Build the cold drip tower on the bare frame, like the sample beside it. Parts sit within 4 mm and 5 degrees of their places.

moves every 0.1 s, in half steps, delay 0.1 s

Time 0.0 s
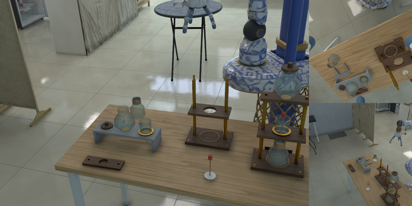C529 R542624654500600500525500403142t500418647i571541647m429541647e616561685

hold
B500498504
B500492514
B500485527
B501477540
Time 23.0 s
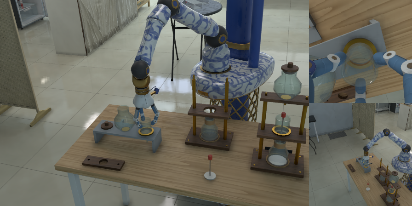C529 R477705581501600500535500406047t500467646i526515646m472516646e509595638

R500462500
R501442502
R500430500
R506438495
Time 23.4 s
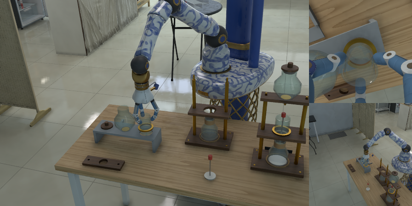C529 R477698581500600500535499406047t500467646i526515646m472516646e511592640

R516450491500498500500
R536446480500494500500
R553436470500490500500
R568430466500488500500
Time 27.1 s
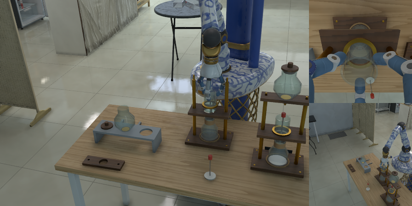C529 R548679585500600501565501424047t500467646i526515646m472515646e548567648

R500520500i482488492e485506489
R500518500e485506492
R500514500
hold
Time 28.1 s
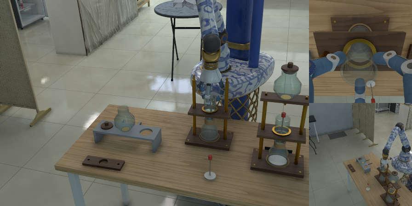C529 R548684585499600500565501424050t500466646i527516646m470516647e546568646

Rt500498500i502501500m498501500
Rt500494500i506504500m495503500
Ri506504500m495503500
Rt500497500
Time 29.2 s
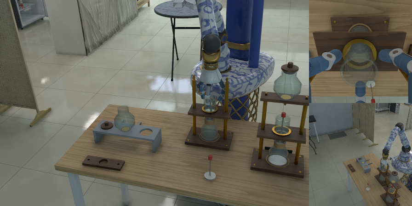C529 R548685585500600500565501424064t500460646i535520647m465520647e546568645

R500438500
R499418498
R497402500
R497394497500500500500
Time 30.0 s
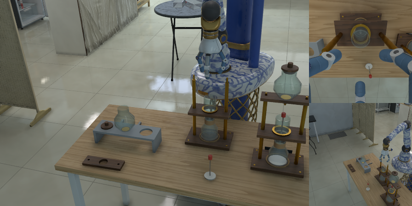C529 R546646582499600500565500424066t500459646i535521646m464520647e558563658

R458474423
R458510410
R464542408
R472562414
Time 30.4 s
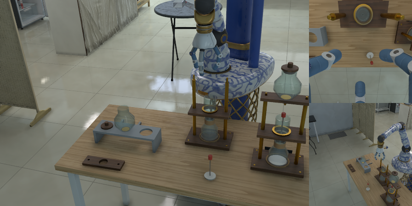C529 R538642564500600501565501424066t500459646i535521646m464520647e543571641

R480574420
R486582422
R493588427
R501594433
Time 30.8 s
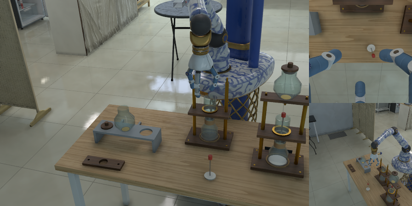C529 R534656549500600501565501424066t500459646i535521646m464520647e537580628

R507596437
R510596441
R515598443e496572440
R518598448
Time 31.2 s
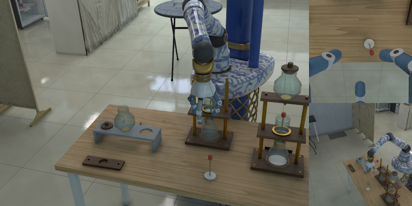C529 R535675535500600501565500424066t500459646i535521646m464520647e535594613

R520596452
R519590460
R514572473
R510548484
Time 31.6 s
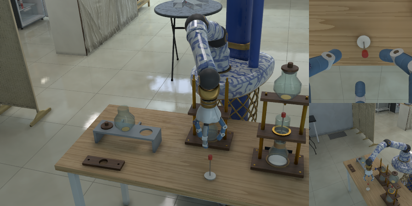C529 R539697524500600501565500424066t500459646i535521646m464520647e537613601

R505524493
R502508499
R500502500500500500500
R500500500
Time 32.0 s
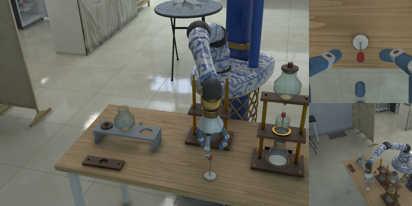C529 R540702523500600500565500424066t500459646i535521646m464520647e538615600

hold
Rt500502500i498499500m503499500
R499508498t500505500i496497500m505498500
R499518498
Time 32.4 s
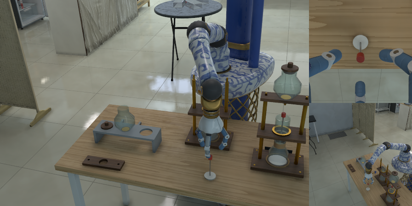C529 R540702523500600500565500424064t500460646i535520646m465520647e538615599

R500528497t500505500i496497500m504498500
R502532499t500505500i496498500m504497500
R500528500i496498500m504497500
R500522500t500504500i496498500m504498500
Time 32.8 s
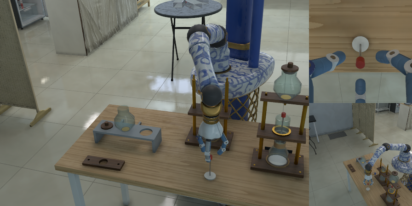C529 R540708522500600500565500424052t500466646i530517646m470517647e538618598

R500512500t500504500i496498500m504498500
Rt500504500i496498500m504498500
Rt500504500i496498500m504498500
Rt500504500i496498500m504498500
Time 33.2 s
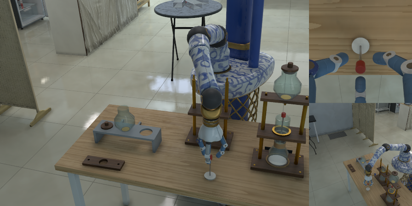C529 R540710522500600500565500424041t500471646i525515646m475514647e538620598

Rt500504500i496498500m504498500
Rt500504500i496498500m504498500
Rt500504500i496498500m504497500
Rt500504500i496497500m504497500
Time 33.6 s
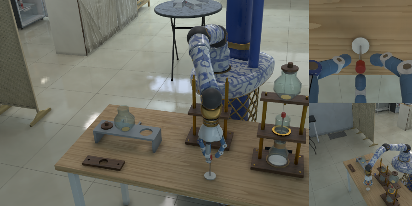C529 R540710522500600500565500424033t500476646i521513646m479512647e538620598

Rt500504500i496497500m504497500
Rt500504500i496497500m505498500
Rt500504500i496498500m505498500
Rt500504500i496498500m505498500
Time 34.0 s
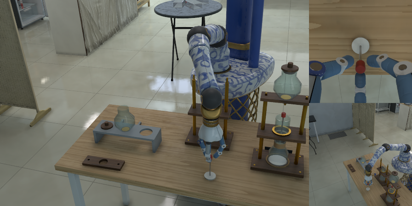C529 R540710522500600500565500424022t500481646i517509647m484509647e538620598

Rt500504500i496498500m505497500
Rt500504500i496498500m505497500
Rt500504500i496498500m505497500
Rt500501500i498499499m502499499
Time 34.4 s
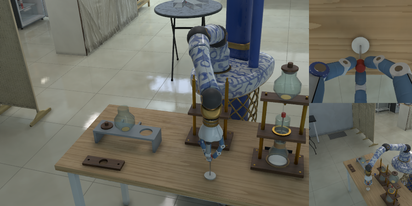C529 R540710522500600500565500424013t500485647i513508647m489507647e538620598

Rt500504497i493496496m507496495
Rt500509495i488493493m512493492
Rt500512494i485491491m515491490
Rt500511495
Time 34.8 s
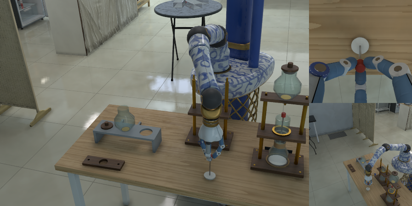C529 R540710522500600500565500424011t500486646i512507646m490506646e538620598

Ri486492492
Rt500508496i489494494m510494494
hold
R501488502
R501472504
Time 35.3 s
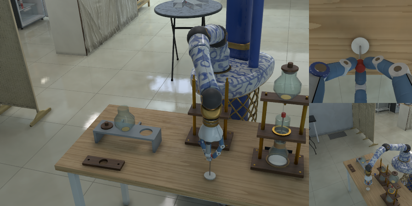C529 R540710522500600500565500424011t500486646i512507646m490506646e538620598

R501448517
R502428530
R504412541t500509496i488493493m511493493
R507404549t500510495i487492492m513492492
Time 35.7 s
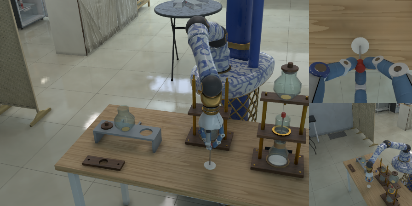C529 R540698527500600499565500424011t500486646i512507646m490506646e537610602

R506400553502500499500t500512494i485491491m515491491
R507400554
R507402557e499432564
R506404560
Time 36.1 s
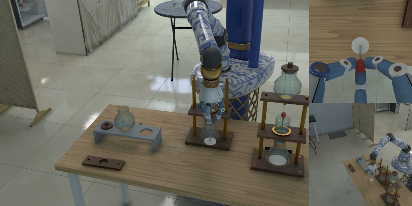C529 R542677538500600499565499424010t500486646i512506646m490506646e537593614

R506406563502500499500
R509410566
R508414572
R509418579
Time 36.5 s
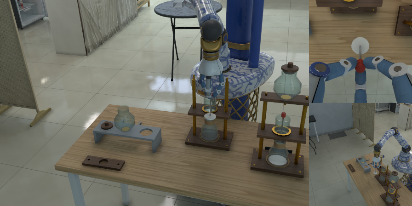C529 R544657553500600499565499424010t500486646i512506646m490506646e539578630

R511434587
R512452597
R513484599502500499500
R514516593
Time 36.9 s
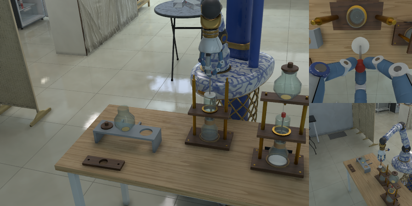C529 R546645572500600499565500424010t500486646i512506646m490506646e549566649

R509532569
R502532540
R500522518
Rt500510495i487492492m511492493
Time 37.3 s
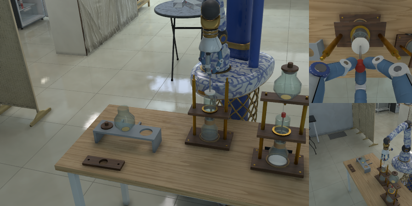C529 R548652585500600500565500424010t500486646i512506646m490506646e561562660

Rt500508496i489494494m509493495
hold
R500500500
R502508499502498499500
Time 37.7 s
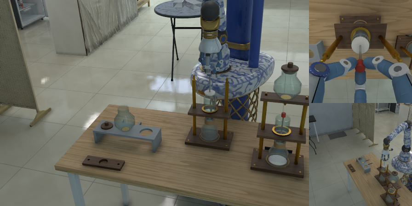C529 R548652586500600500565500424011t500486646i512507646m490506646e561562660

R502516496504498499500
R500522497
R500522497503502500500
R500520500
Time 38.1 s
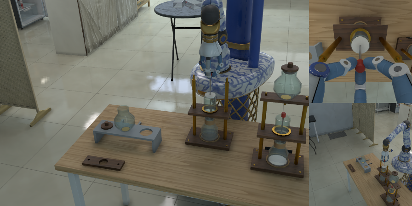C529 R548656585501600502565501424011t500486646i512507646m490506646e558563658

R500520500500500500500
R501528502i490493494m511493494
R500540500t500510496i488492493m512493493
R500548500t500511495i487491492m513492492
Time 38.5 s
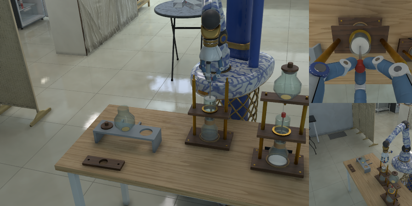C529 R548661585500600503565502424010t500486646i512506646m490505646e556563656

R501550502t500512494i485491491m514492491
R502550499
R500550500m513492492
R500546500
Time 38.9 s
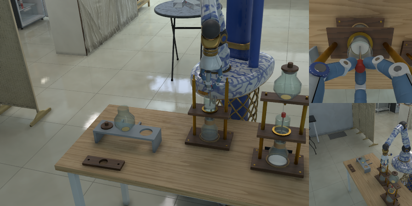C529 R548670585501600503565502424010t500486646i512506646m490506646e551565652

R500540500
R500534500
R500528500
R501518502
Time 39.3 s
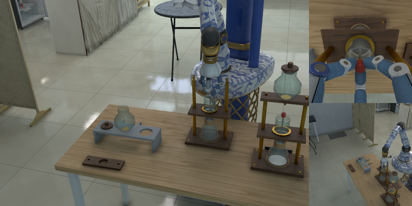C529 R548677585501600503565502424010t500486646i512506646m490506646e548567649

R501512502m515491491
hold
R501508502
R501504502
R500502500
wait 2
Rt500508497i490495495m510494495
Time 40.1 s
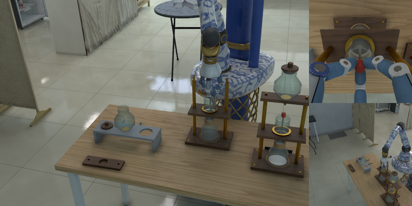C529 R548677585500600502565502424011t500485646i512506646m490506646e548567648

Rt500502499i498499499m503499499
Rt500499500i501500500m499500500
Rt500499500i501501500m499501500
Rt500498500i501501500m498501500
Rt500498500i502501500m498501500
Rt500497500i503501500m498501500
Ri502501500
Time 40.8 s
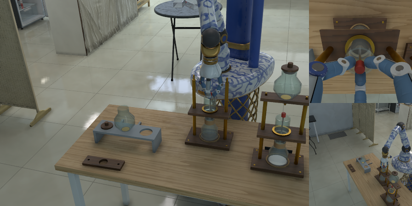C529 R548678585501600502565502424017t500482646i514508646m487507646e547567648

Rt500499500i502501500m496502500
Ri502501500
Ri502501500m497502500
hold
Rt500499500
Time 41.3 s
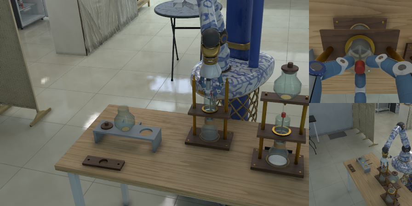C529 R548678585501600502565501424022t500481646i517509646m484509646e547567648

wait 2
R500482500t500495500i504503500m496503500
R498462501t500490500i509506500m491506500
R500448503t500485500i513508500m486508500
R498440504t500483501i516509501m484509501
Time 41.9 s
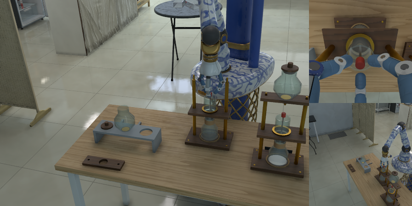C529 R548674585501600502565502424031t500476646i520511646m480512646e549566650

R486440517t500482500i516510500m483509500
R470448533t500482500i517510500m483510500
R452458533t500482500i517510500m483510500
R439470518500502500500t500485500i515508500m485508500
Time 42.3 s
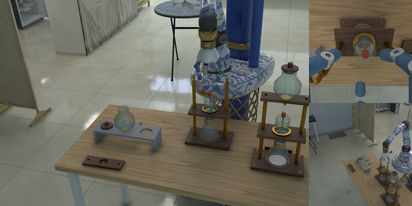C529 R545662589500600502565501424073t500454647i538522647m462522647e558563658

R431492480500500500500t500490500
R432516445500498500500
R438532421e400538438
R446536412498498501500e406548430
